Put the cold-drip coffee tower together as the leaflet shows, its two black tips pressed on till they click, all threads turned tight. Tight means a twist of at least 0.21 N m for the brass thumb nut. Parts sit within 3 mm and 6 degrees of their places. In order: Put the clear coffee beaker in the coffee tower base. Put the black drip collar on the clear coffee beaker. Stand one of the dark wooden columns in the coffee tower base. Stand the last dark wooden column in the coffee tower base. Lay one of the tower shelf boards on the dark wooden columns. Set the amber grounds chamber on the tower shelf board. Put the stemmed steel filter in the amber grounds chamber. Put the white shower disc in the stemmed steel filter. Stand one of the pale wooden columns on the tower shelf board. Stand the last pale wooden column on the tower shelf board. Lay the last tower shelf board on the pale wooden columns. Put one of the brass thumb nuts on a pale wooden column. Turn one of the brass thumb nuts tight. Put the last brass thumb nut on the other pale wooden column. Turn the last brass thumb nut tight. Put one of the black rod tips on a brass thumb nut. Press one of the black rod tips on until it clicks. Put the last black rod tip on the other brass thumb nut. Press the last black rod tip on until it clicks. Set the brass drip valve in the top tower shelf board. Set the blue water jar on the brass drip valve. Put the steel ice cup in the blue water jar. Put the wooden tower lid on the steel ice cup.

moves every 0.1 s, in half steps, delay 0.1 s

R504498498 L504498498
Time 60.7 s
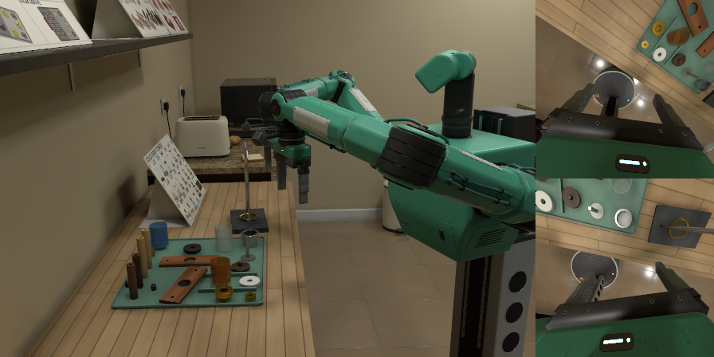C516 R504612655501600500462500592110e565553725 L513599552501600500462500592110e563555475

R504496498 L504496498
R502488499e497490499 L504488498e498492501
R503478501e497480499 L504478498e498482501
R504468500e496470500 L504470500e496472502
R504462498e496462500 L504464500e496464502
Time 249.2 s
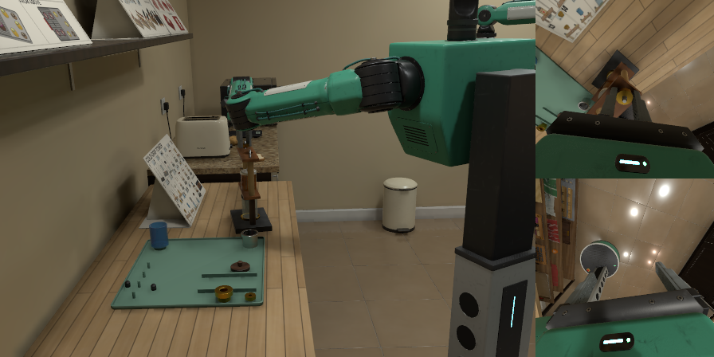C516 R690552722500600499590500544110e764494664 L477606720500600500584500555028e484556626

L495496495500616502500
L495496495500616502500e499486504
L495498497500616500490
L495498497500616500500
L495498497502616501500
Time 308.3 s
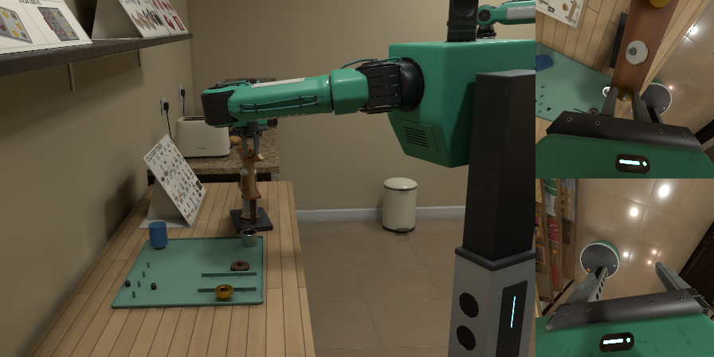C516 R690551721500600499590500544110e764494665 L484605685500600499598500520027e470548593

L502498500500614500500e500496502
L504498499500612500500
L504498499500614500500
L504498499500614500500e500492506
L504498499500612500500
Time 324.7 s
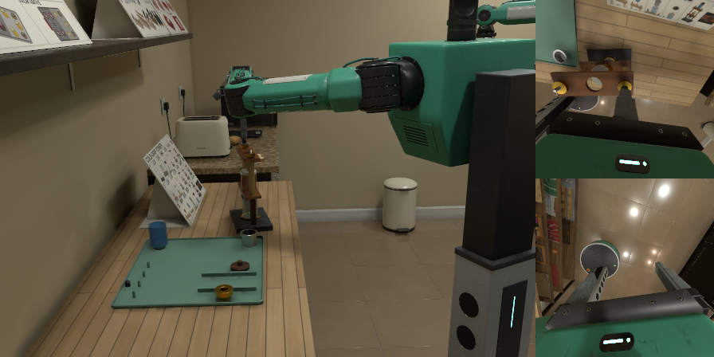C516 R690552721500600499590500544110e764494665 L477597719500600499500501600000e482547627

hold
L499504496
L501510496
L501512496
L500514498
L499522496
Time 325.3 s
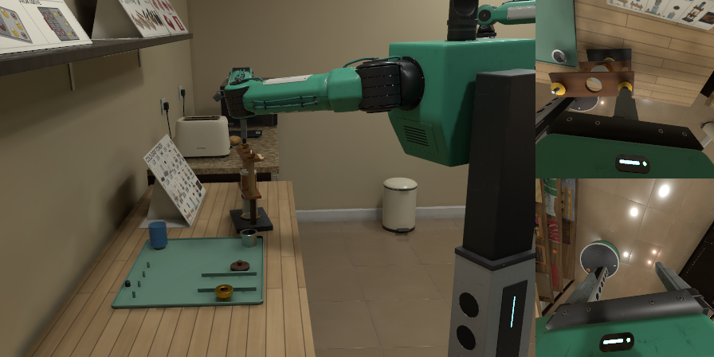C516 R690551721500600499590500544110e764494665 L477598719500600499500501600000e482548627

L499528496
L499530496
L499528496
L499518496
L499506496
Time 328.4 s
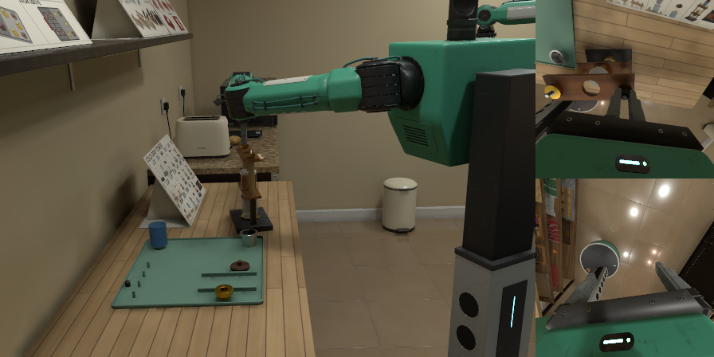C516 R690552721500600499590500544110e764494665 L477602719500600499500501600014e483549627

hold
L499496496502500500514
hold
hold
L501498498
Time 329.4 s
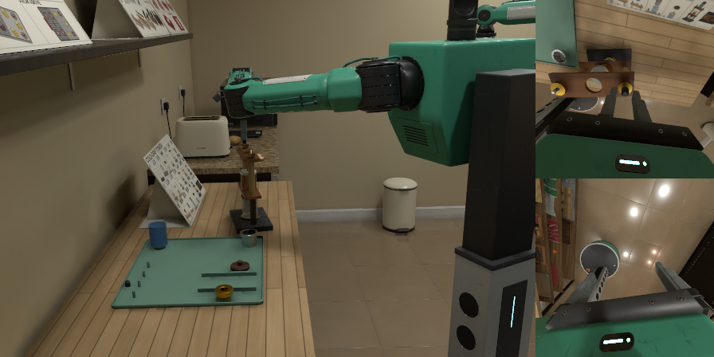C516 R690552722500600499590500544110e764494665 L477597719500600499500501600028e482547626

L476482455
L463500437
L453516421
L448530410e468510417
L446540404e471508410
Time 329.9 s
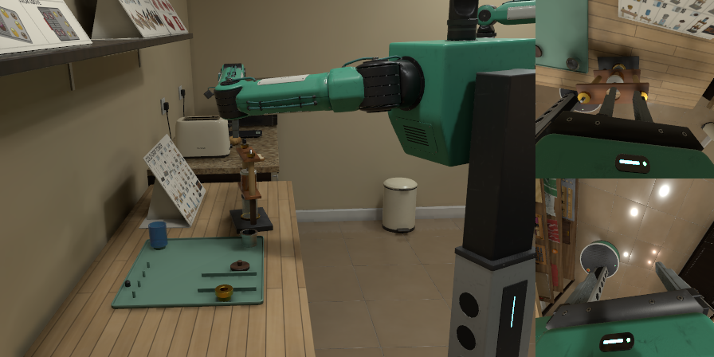C516 R690552721500600499590500544110e764494665 L469595706500600499500501600031e475547613

L444546403
L444546403
L444546403
L444548403
L446548402
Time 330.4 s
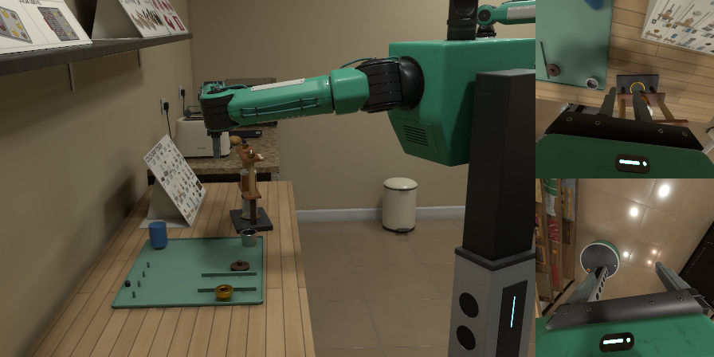C516 R690551721500600499590500544110e764494665 L454607679500600499500501600031e469550588

L445546400
L444546401
L444546403e502492435
L445546405e505490439
L446546402e506488443
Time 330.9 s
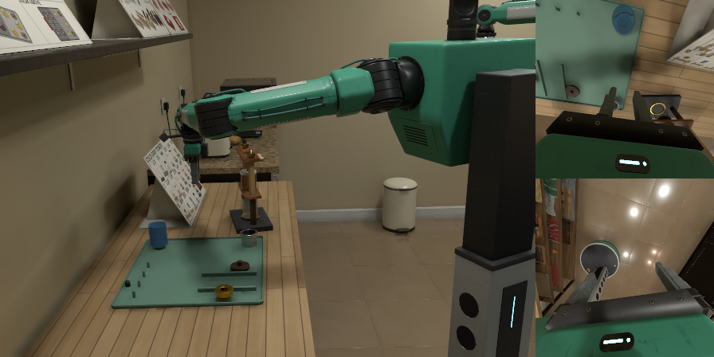C516 R690551721500600499590500544110e764494665 L439621652500600499500501600031e469550566

L446548402
L444546403
L444546403
L444546403502500501500
L446546404
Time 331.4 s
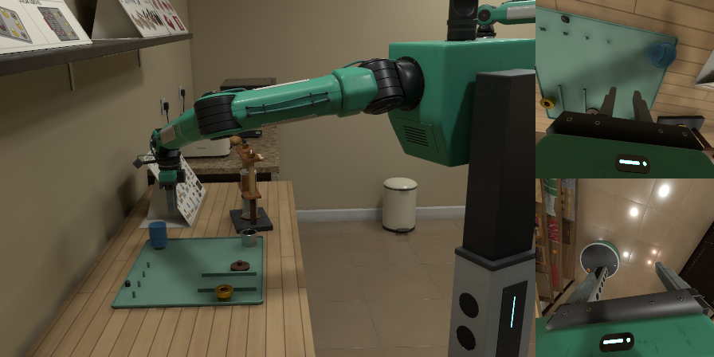C516 R690551721500600499590500544110e764494665 L423634625501600499500501600031e471548552

L446546404
L446546404
L446546402
L449546406
L453548415
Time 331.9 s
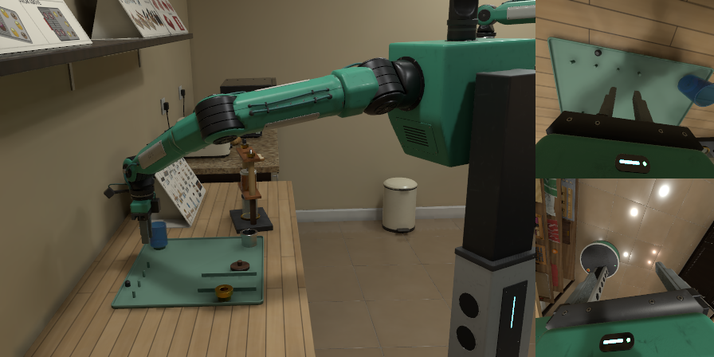C516 R690551721500600499590500544110e764494665 L408647599500600501500499600031e473549547

L462550431
L473552451
L486546471
L497536486
L501520498
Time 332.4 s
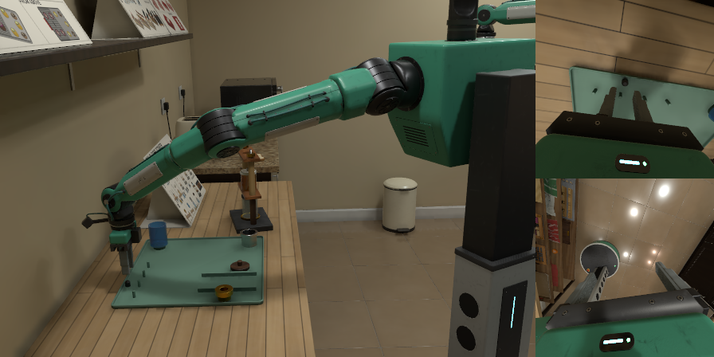C516 R689551721500600499590500544110e764494665 L399661582501600501500499600031e473558553

L502506500
hold
hold
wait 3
L504496501
hold
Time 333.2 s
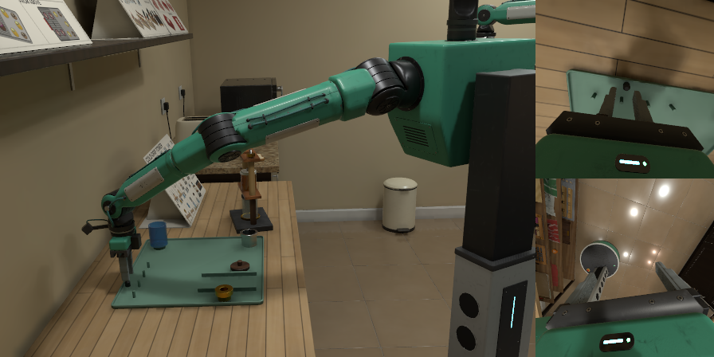C516 R690551721500600499590500544110e764494665 L399665582500600500500500600031e473561554

hold
hold
L502506501
L503516503
L503524503
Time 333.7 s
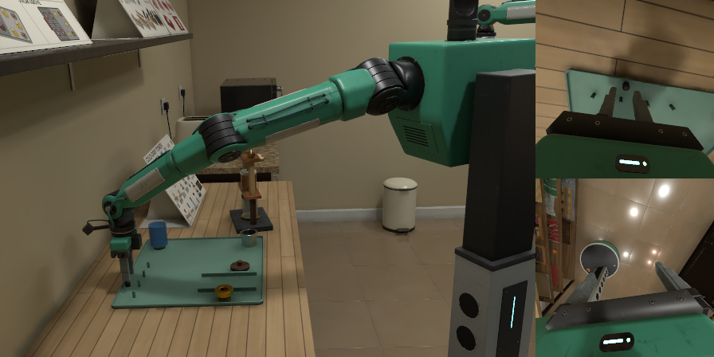C516 R690551721500600499590500544110e764494665 L399666582500600500500500600031e473561555

L502524501
L504520501
L504512499
L502506500
L501500498498500500469
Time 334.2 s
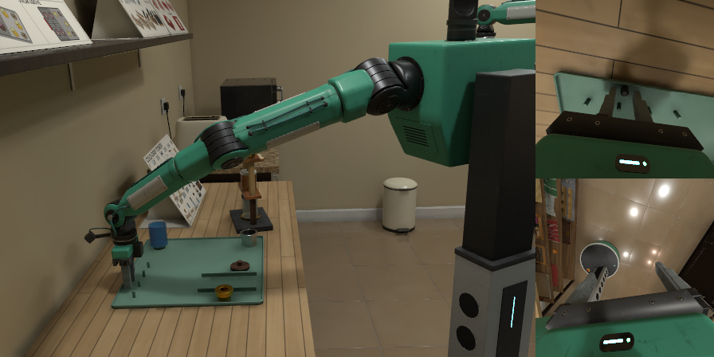C516 R690551721500600499590500544110e764494665 L399671583500600500500500600031e474566559

hold
hold
hold
L502496500
L502492500e497492505
L501488498
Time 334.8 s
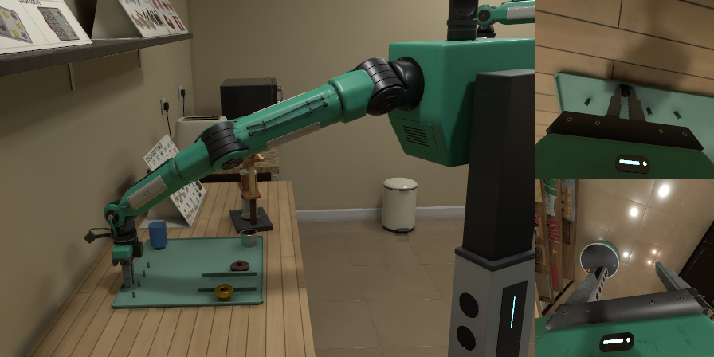C516 R690551721500600499590500544110e764494665 L399671583500600499500501600014e474566559

L501482498
L504476499
L507464504
L513456511
L527452526
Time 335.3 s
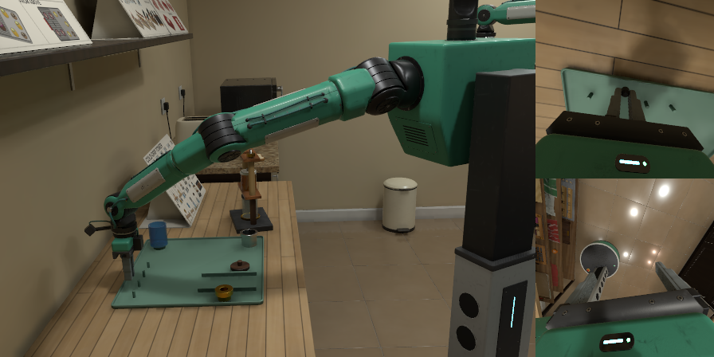C516 R689551721500600499590500544110e764494665 L400665584500600499500501600014e473561556

L543452545
L557448562
L568442571
L573440576
L574440578
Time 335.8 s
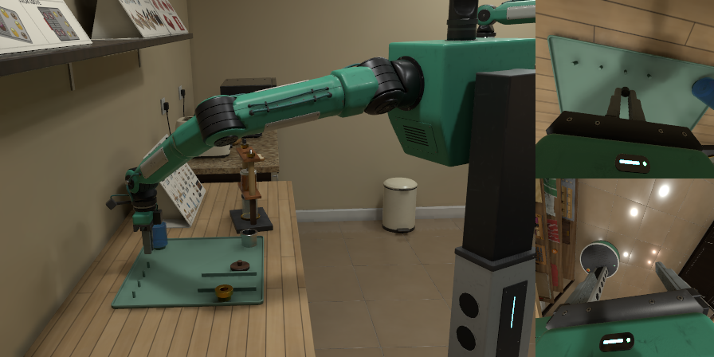C516 R690551721500600499590500544110e764494665 L413651599500600499500501600014e473549547

L574440578
L574440578
L576442579
L576442578
L574440580
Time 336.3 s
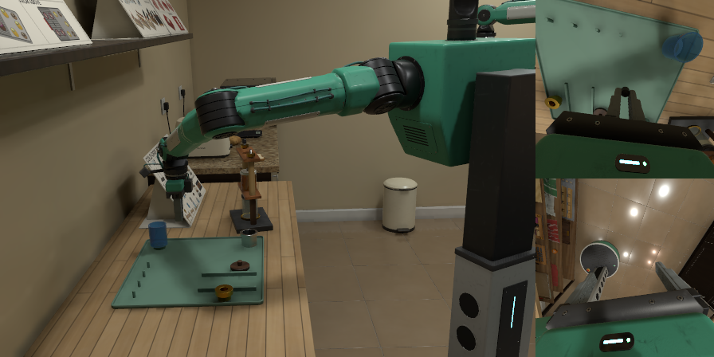C516 R690551721500600499590500544110e764494665 L433636621500600499500501600014e473545545

L574442578e491504531
L574440578e490502540
L574440578
L574442578
L576442578
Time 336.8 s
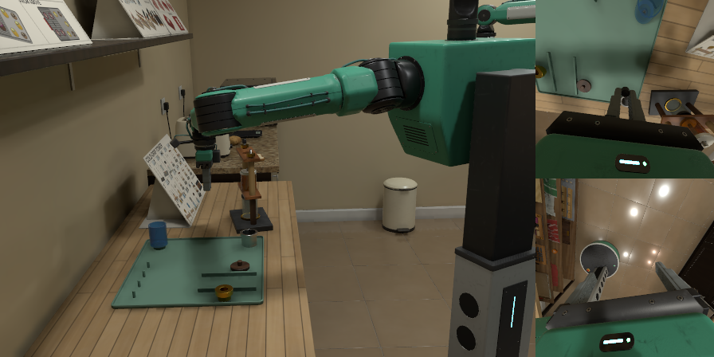C516 R690551721500600499590500544110e764494665 L453620644500600499500501600014e471546553

L576442578
L574442578
L574440578
L573440576e497498585
L570446571
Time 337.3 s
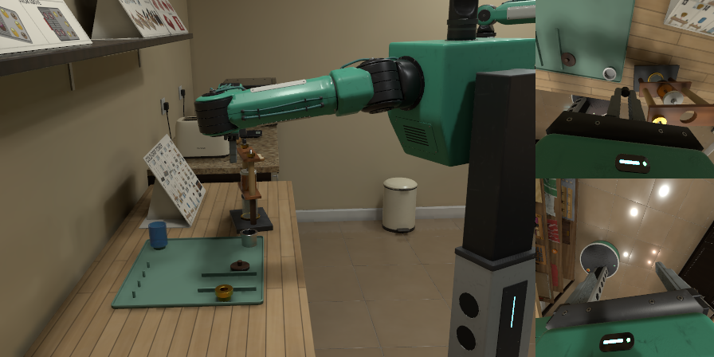C516 R690552721500600499590500544110e764494665 L473604666500600499501501600014e469549571

L564450566500500498500
L552462557
L539472548
L522490536
L506504523
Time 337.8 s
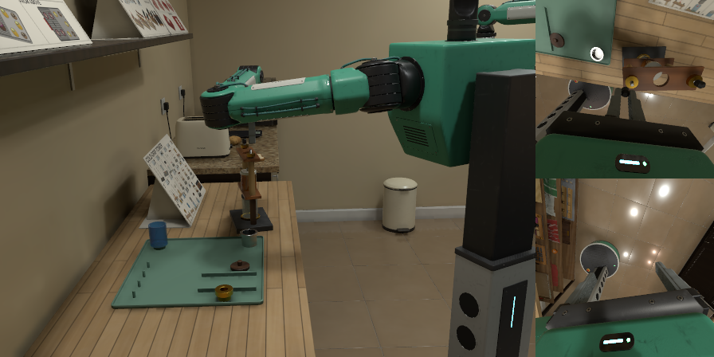C516 R690552721500600499590500544110e764494665 L486594683501600499501501600014e470548591

L494514510
L488518501
L491512498
L495504497
L500500498
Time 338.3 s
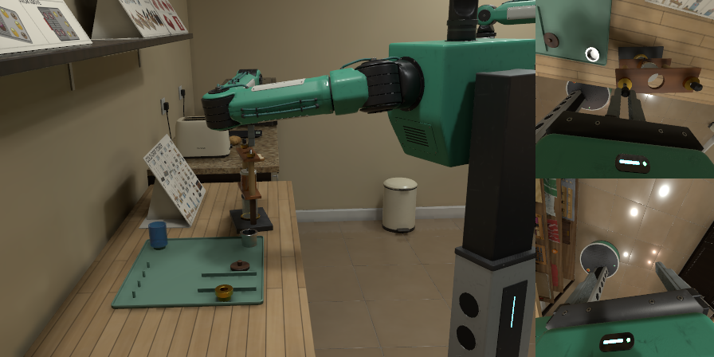C516 R690551721500600499590500544110e764494665 L485597685501600499501501600014e470550594

hold
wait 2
L499498496
L499498494
hold
hold
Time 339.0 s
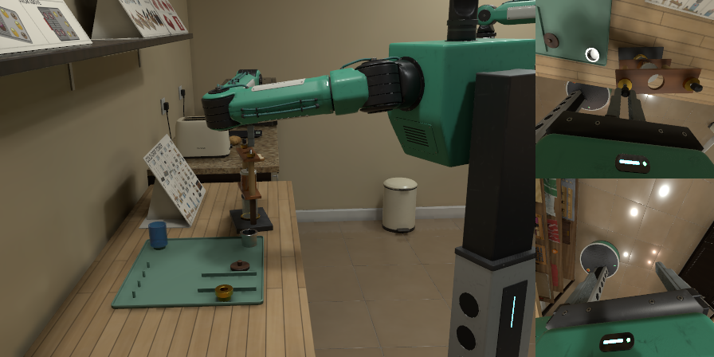C516 R690552721500600499590500544110e764494665 L485597685501600499501501600014e470550594

hold
L501502498
L501504498
L501506498
L501506498
L501506498502500501500
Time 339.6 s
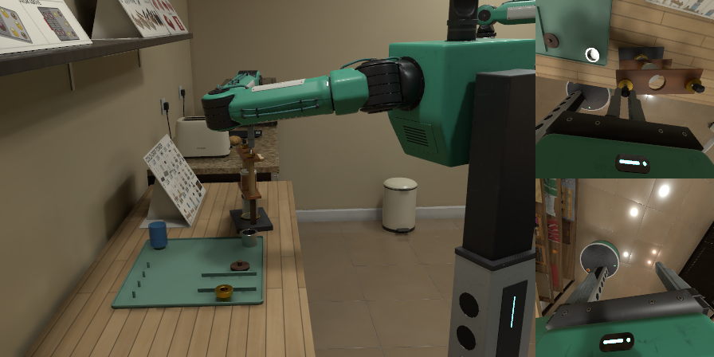C516 R690552721500600499590500544110e764494665 L485598685501600499501501600014e470550594

L501506498
L501506498
L501508498
L501508498
L499510496
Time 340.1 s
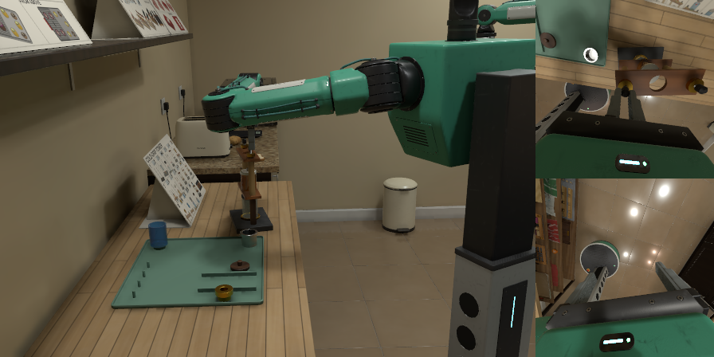C516 R690552721500600499590500544110e764494665 L485600685500600500501500600014e470551593

L499508496
L499508496
L499498496
hold
hold
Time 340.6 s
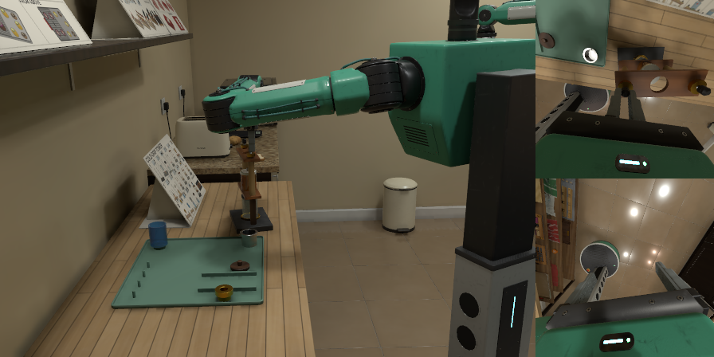C516 R690552721500600499590500544110e764494665 L485602685500600500501500600014e470552593

hold
hold
hold
L499498496500500500511
hold
hold
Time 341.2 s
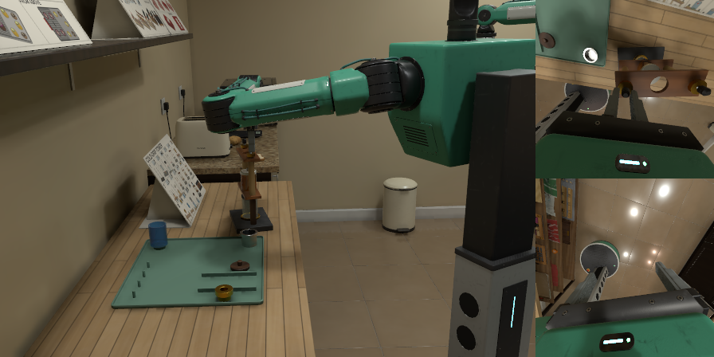C516 R690552721500600499590500544110e764494665 L485602685500600500501500600025e470552593

hold
L502494500
L502484500
L501476498
L501476496
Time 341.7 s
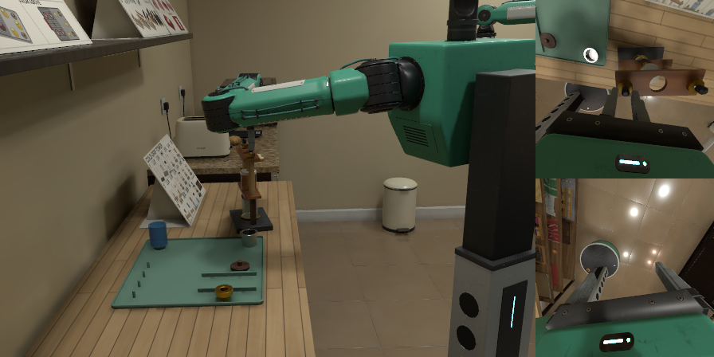C516 R690552721500600499590500544110e764494665 L485600685500600500501500600025e470551593

L501482496
hold
hold
L500500498500500500475
hold
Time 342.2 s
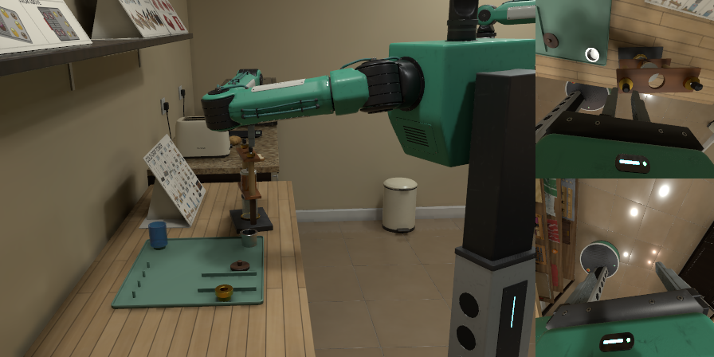C516 R690552721500600499590500544110e764494665 L485597685500600500501500600025e470550593

hold
hold
hold
L501502498
L500508498
L500512498
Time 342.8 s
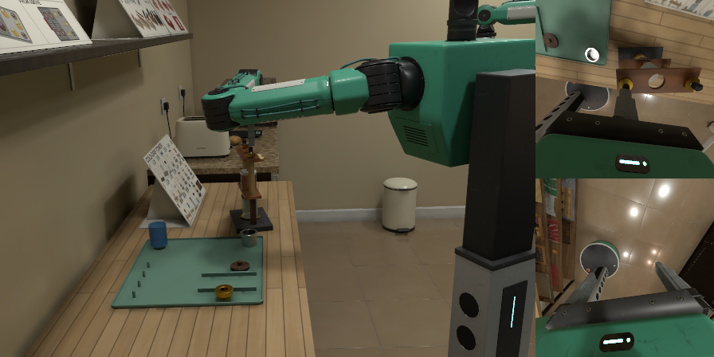C516 R690552721500600499590500544110e764494665 L485597685500600500501500600000e470550593

L501514498
L501518498
L501526498
L501528498
hold
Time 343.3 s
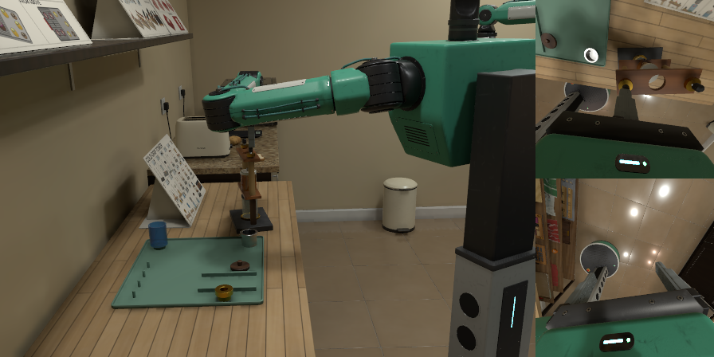C516 R690551721500600499590500544110e764494665 L485599685499600501500499600000e470551593

L501518498
L501508498
L501498498
L501490498
L501488498
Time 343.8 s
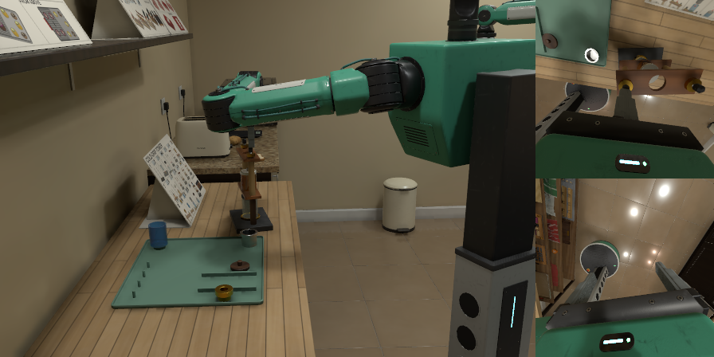C516 R690552722500600499590500544110e764494665 L485598685500600500501500600000e470551593

L503492495500500500500
hold
hold
L500498498500500500525
hold
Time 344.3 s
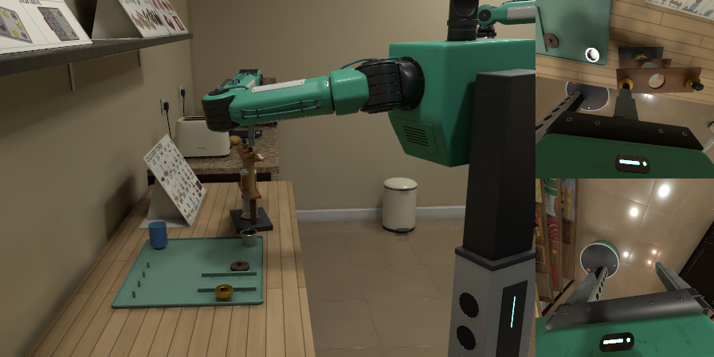C516 R690551721500600499590500544110e764494665 L485597685500600499501501600000e470551593

L500498500
hold
hold
L501506496
L499516496
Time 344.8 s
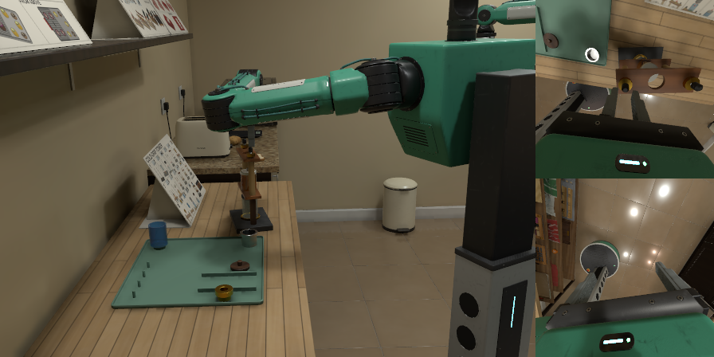C516 R690551721500600499590500544110e764494665 L485597685500600499501501600025e470551594

L500522498
L501520498
L501512498
hold
hold
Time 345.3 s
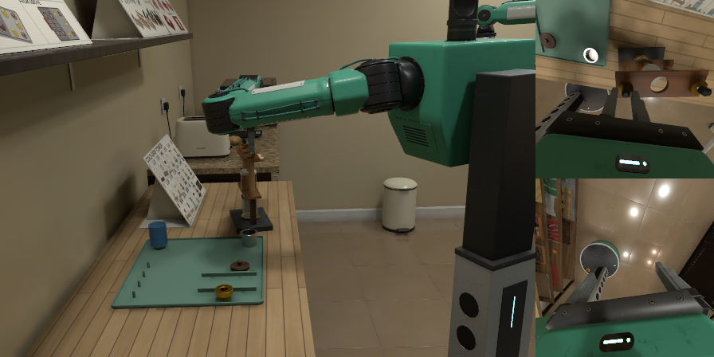C516 R690552721500600499590500544110e764494665 L485602685500600499501501600025e471552593

L501498498500500500475
hold
hold
hold
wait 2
L499496496
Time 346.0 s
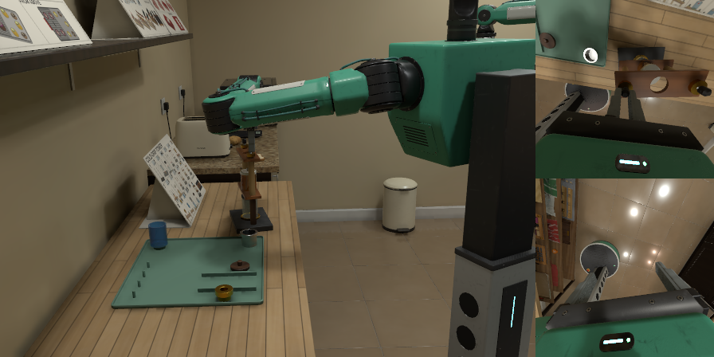C516 R690552721500600499590500544110e764494665 L485602685500600499501501600014e471552593

hold
hold
L499496496500500500514
hold
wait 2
L502494500
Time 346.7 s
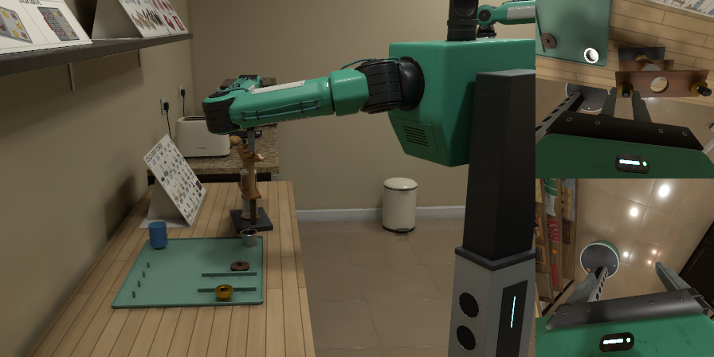C516 R690551721500600499590500544110e764494665 L485602685500600499501501600028e471552593

L501478498
L500462494
L500458484e496480491
L498466468500500500536
L493484448
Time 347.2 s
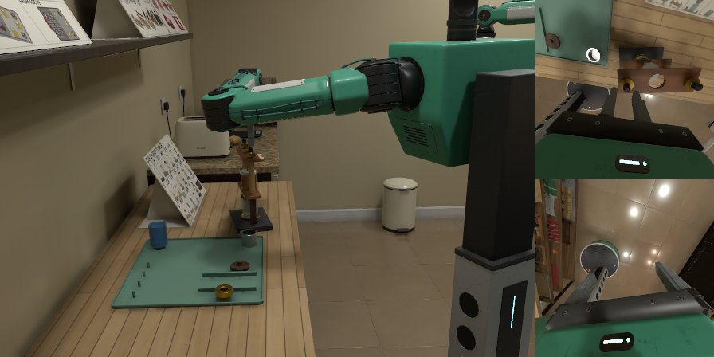C516 R690552721500600499590500544110e764494665 L485595683500600499501501600028e470550592

L488504429
L485524409
L484538397
L484550389500500500500
L483556387
